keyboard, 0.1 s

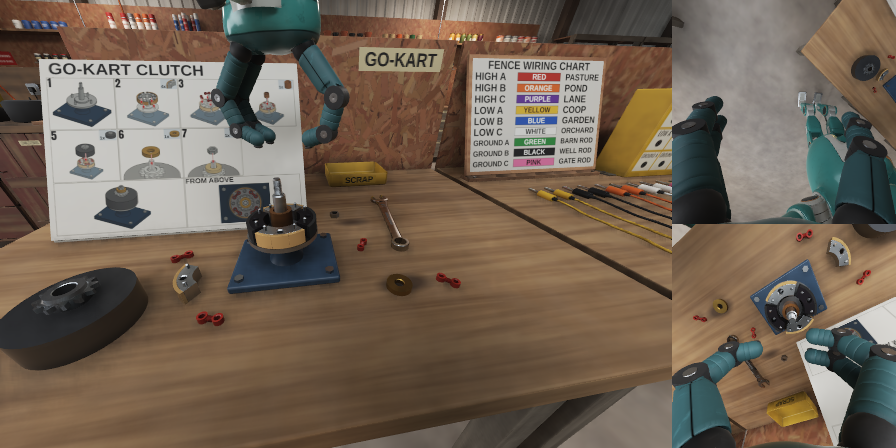R -57 50 266, 1 100 0, -95 1 31, 42, tips 0 -30 130, 12 29 131, -12 29 130. L -490 -214 -111, 0 100 1, 70 0 72, 126, tips 0 75 145, 12 -74 147, -12 -74 147. Base. Head -46 30. Camera 212, 0 50 87, 100 0 0

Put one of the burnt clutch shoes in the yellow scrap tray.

R> a4 f3 s2
